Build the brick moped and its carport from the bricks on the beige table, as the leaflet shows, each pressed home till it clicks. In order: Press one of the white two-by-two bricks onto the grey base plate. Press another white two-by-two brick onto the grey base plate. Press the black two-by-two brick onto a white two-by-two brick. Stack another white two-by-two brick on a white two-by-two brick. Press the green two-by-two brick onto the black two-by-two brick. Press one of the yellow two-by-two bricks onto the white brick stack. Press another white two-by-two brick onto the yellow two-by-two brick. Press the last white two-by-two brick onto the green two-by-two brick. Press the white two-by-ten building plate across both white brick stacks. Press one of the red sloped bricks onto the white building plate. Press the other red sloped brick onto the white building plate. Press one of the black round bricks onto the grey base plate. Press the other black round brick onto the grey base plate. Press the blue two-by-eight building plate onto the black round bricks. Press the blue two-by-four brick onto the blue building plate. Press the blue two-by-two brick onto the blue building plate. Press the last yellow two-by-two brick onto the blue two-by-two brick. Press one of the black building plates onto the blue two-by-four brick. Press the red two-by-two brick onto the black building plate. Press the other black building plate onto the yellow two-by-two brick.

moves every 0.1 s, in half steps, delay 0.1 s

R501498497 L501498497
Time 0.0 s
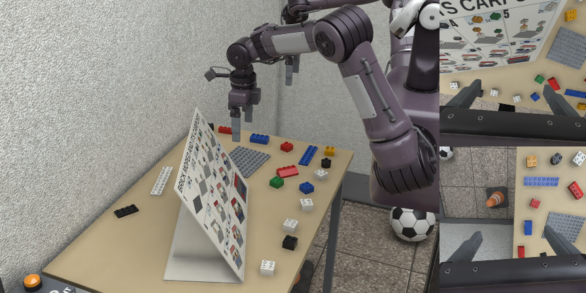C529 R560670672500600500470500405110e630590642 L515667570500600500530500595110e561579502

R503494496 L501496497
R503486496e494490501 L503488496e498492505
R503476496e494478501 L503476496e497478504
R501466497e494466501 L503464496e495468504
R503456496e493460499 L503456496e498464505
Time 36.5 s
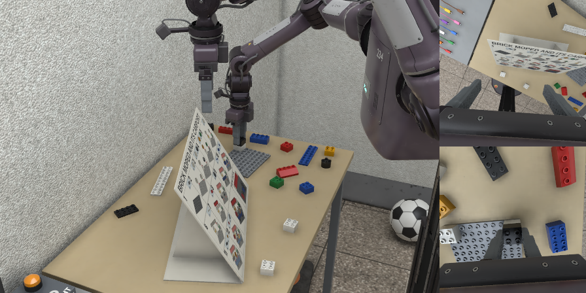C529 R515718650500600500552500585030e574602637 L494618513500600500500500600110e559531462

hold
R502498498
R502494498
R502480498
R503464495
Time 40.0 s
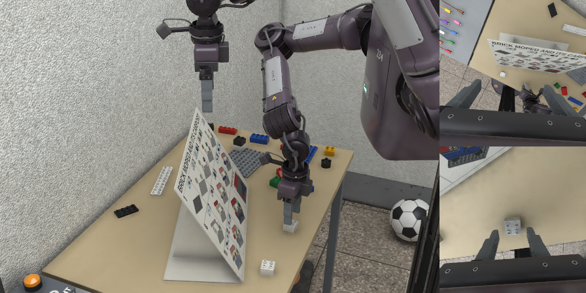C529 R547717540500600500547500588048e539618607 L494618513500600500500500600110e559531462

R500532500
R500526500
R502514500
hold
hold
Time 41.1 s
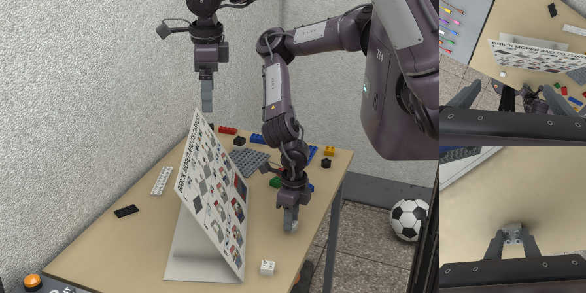C529 R547724541500600500547500588031e540621607 L494618513500600500500500600110e559531462

R502496500
R499476504e494480503
R494454511
R482438531
R469430553
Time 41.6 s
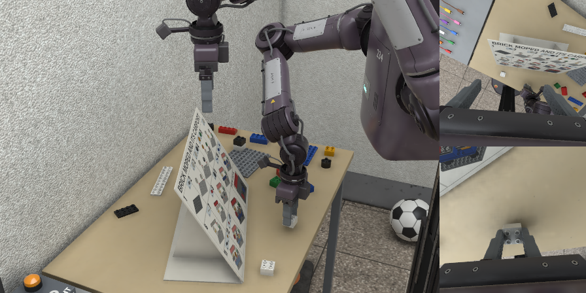C529 R545717543500600500547500588030e541614611 L494618513500600500500500600110e559531462

R461432568500502500500
R458438575
R456446577502502500500
R455450577
R453454578
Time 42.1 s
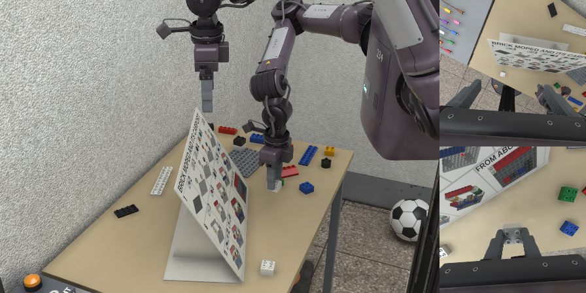C529 R534700563500600500549500587030e556601628 L494618513500600500500500600110e559531462

R451456580500502500500
R451462584
R452468586500502500500
R450474588e526484514
R448478586502502500500
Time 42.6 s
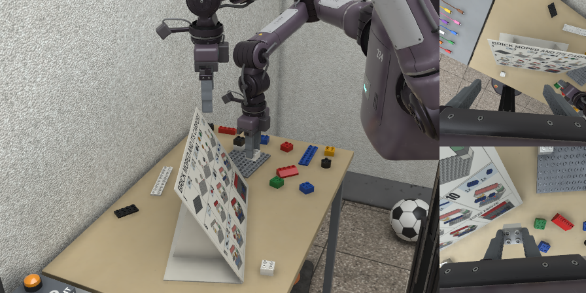C529 R520690587500600499550501587030e570596635 L494618513500600500500500600110e559531462

R448488586
R448500586
R450518586500502502500
R453534581
R461556568
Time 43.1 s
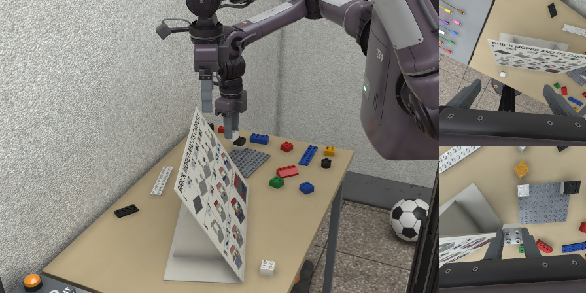C529 R505691611500600499551500586030e569596635 L494618513500600500500500600110e559531462

R469574553502502502500
R481582533e454520478
R490578518e458520478
R497558505e473524484
R502538498
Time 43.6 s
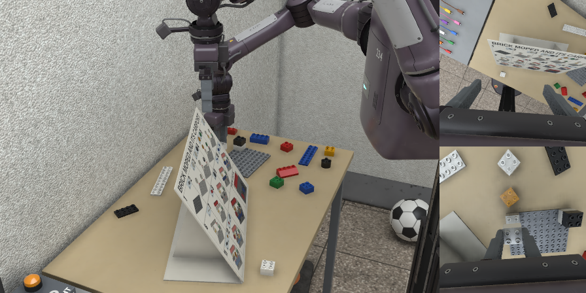C529 R498711623500600500552500585030e561602631 L494618513500600500500500600110e559531461

R504518497
R504504497500500500500
hold
hold
R502500498
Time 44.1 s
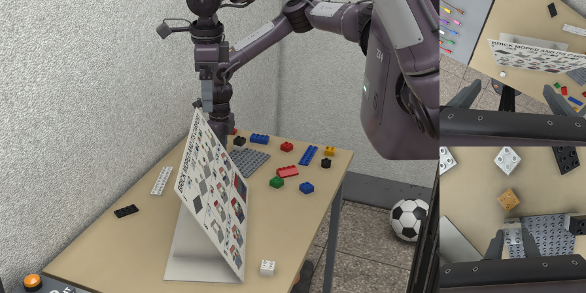C529 R498715622500600500552500585030e560603630 L494618513500600500500500600110e559531461

R502504498
R502506498
R502504498
R504502497
R504500497
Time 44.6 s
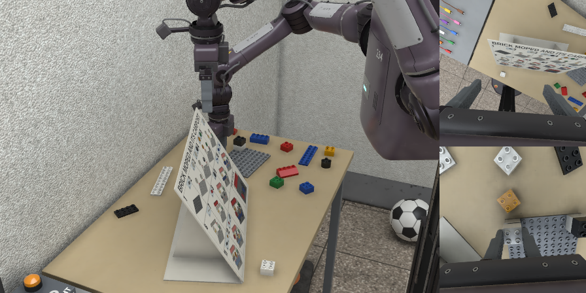C529 R498717622500600500552500585030e559604630 L494618513500600500500500600110e559531461

R504500497
R502502498
R502506498
R502510498
R502514498
R502518498
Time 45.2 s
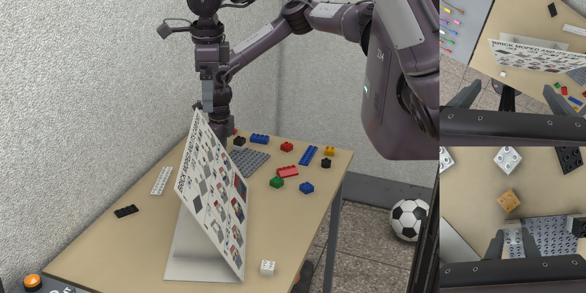C529 R498718622500600500552500585030e559604629 L494618512500600500500500600110e559531462

R502514498
hold
hold
R504508497
R504500497500498500518
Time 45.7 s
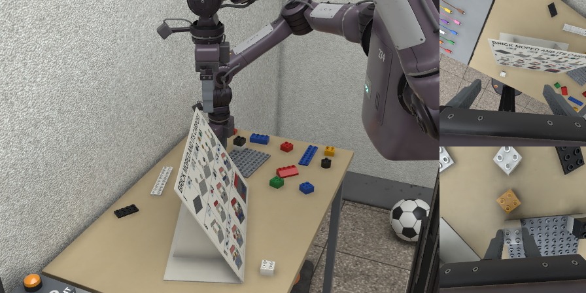C529 R498718622500600500552500585030e558604629 L494618513500600500500500600110e559531462

hold
R504498497
hold
hold
hold
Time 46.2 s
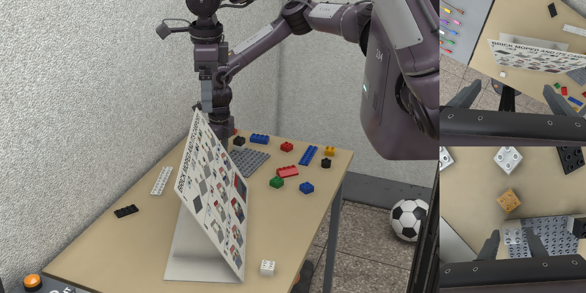C529 R498718622500600500551500586048e559604630 L494618513500600500500500600110e559531461

R502494498
R502478498
R505462495500502500500
R526458482500504500500
R550464469500506500500
